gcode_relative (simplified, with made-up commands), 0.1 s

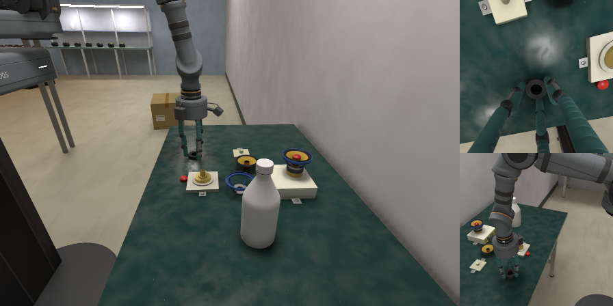R 531 168 17, 0 0 -100, 48 -88 0, 48. Base. Camera 591 -562 404, 8 88 -47, 100 -8 2

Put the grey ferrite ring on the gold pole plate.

G91 G1 X0.3 Y-0.4 Z3.2 A0.0 B0.0 C0.0 S43.3
